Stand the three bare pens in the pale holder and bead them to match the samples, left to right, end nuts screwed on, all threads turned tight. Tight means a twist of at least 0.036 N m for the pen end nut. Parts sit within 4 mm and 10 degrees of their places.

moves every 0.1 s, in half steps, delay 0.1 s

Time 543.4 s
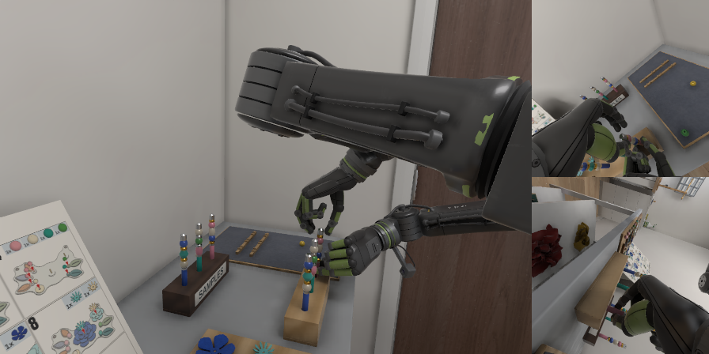C513 R531583410411537527470500404000t516535624i517555626m507545562r490543556l478541551e638538382 L529562411500600502598500479020t514471625i523436626m507435626r490459566l478461559e506497348

L504498499500402500500e576480546
L504496499501424502500e558490532
L502496499500450500500e537494517
L500496497500476500500
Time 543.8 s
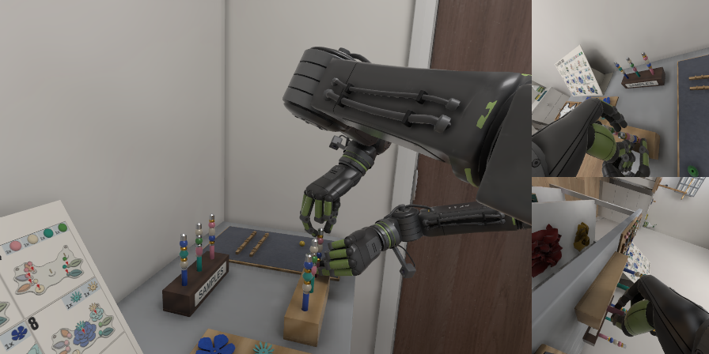C513 R531583410411537527470500404000t516535624i517555626m507545562r490543556l478541551e638538382 L529562411500600501588500547020t514471625i523436626m507435626r490459566l478461559e520495357

hold
hold
hold
L505500494t501494500i500505500m500506500
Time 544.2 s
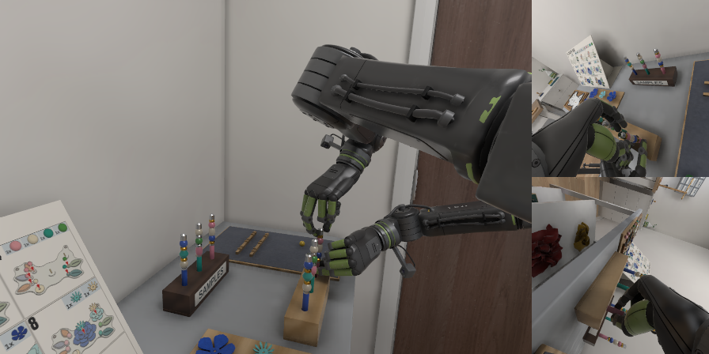C513 R531583410411537528470500404000t516535624i517555626m507545562r490543556l478541551e638538382 L529562411500600501582500557020t514471625i523436626m507435626r490459566l478461559e522494358

Rt503515495 L507500490
Lt500494500i500506500m500506500
Lt500494500i500506500m500506500
Lt500494500i500506500m500506500
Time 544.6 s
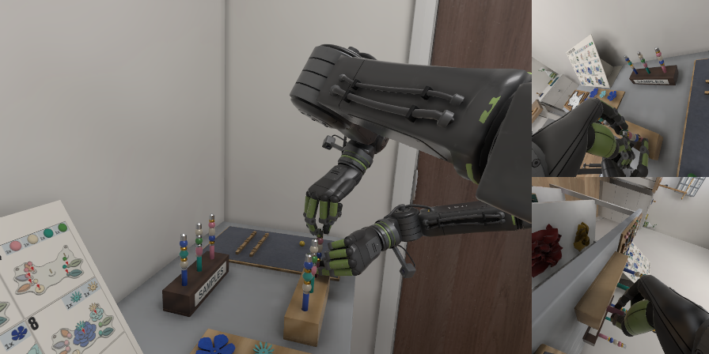C513 R531583410411537527470500404000t516535624i517555626m507545562r490543556l478541551e638538382 L530562410500600501583500556010t515465625i523441626m507441626r490459566l478461559e522494358

Lt500499499i500506499m500506499
Lt500495498i500502499m499502498
L503498498500504500500t501490496i499503498m499503497r500500499l501500499
L502498499500524500500t501485495i499504498m499504497r500500497l501500497
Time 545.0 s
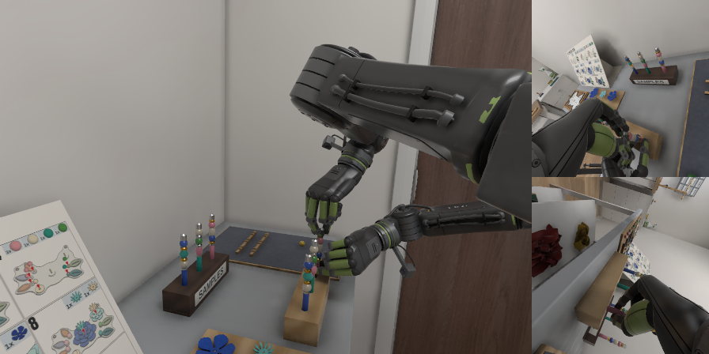C513 R531583410411537527470500404000t516535624i517555626m507545562r490543556l478541551e638538382 L530562410500600501583500556005t515464625i524445626m506445625r490459566l478461559e522494358

L502496499500548500500i499506498
L500496500500572500500r500500497
L500496500500592500500r500500497l501499497e458472466
L502498499500602500500
